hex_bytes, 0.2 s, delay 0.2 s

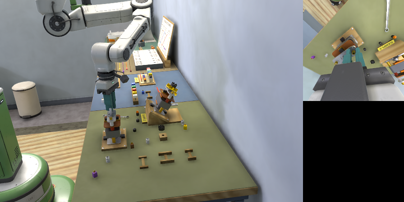R -195 472 1042, 0 100 0, 35 0 94, 16. Base. Camera 608, -2 40 92, 100 6 0

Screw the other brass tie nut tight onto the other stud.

8008008007FE8022C7D46800800800
